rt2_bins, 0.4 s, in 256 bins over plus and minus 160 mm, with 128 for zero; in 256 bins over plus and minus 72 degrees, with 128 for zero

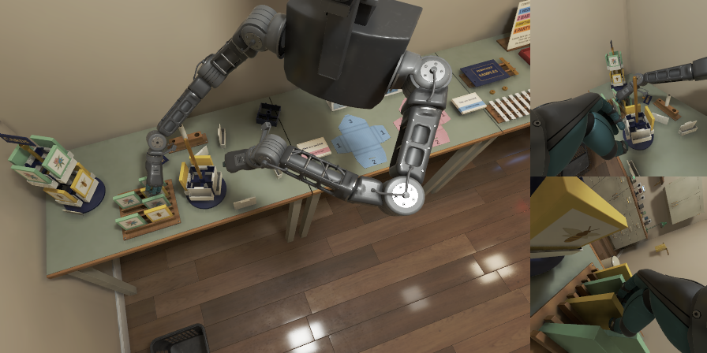R 488 -557 112, 38 -37 -85, 71 71 1, 17, tips 15 29 124, 24 62 125, 7 60 125, -10 40 66. L 351 -182 405, -35 -17 -92, -55 84 5, 19, tips 15 -30 124, 24 -64 125, 7 -64 125, -10 -40 66. Base. Camera 792 148 1311, -42 -22 -88, -44 90 -1

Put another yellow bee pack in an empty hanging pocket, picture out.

0 128 128 128 128 128 128 224 128 127 128 128 123 128 127 128 128 128 128 128 128 128 128 128 128 128 205 128 128 128 128 128 128 128 128 128 128 128 128 128 128 128
